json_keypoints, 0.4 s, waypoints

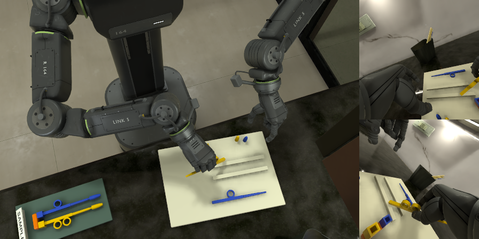R 574 49 81, 30 13 -94, 87 37 33, 0, tips 13 31 104, 14 47 105, 6 37 56, -8 35 50, -18 34 45. L 543 201 140, 16 -25 -96, -95 -30 -8, 36, tips 13 -6 104, 12 -72 105, 5 -36 62, -8 -34 56, -18 -33 50. Base. Camera 764 -100 898, -38 14 -91, 32 95 0
{"right": {"points": [537.7, 32.7, 194.0, 565.2, 44.9, 77.4, 582.6, 52.2, 84.0], "thumb": [12.8, 30.6, 104.1], "index": [13.6, 47.0, 104.7], "middle": [5.6, 37.0, 55.6], "ring": [-8.1, 34.7, 49.6], "little": [-18.1, 34.1, 45.3]}, "left": {"points": [524.2, 230.3, 254.8, 516.6, 192.1, 137.9, 569.3, 208.9, 142.2], "thumb": [12.7, -6.3, 104.4], "index": [12.5, -72.4, 105.3], "middle": [5.4, -36.4, 62.3], "ring": [-8.4, -33.5, 55.8], "little": [-17.8, -32.5, 49.9]}, "base": [0.0, 0.0, 0.000]}

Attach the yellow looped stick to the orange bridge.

{"right": {"points": [470.3, 63.1, 207.2, 534.3, 51.7, 105.8, 545.1, 67.0, 112.8], "thumb": [13.1, 35.2, 103.0], "index": [14.0, 42.3, 103.0], "middle": [5.5, 37.0, 55.4], "ring": [-8.2, 35.0, 49.2], "little": [-17.8, 34.1, 45.3]}, "left": {"points": [524.2, 230.3, 254.8, 516.4, 192.1, 137.9, 569.4, 208.9, 142.2], "thumb": [12.6, -6.4, 104.4], "index": [12.4, -72.6, 105.3], "middle": [5.5, -36.3, 61.9], "ring": [-8.5, -33.5, 55.7], "little": [-17.7, -32.5, 50.1]}, "base": [0.0, -0.2, 0.000]}
